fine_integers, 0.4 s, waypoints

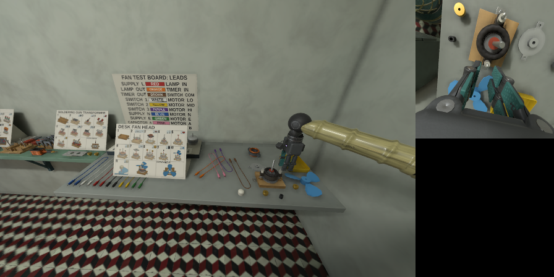R 714 -395 113, 0 0 -100, 100 -6 0, 26. Base. Camera 142 0 558, 89 1 -46, 1 -100 0
71436,-39493,11283,22783,21556,20,2586,0,0,0

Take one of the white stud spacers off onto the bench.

71473,-39576,8264,22786,21555,30,2584,9,0,6
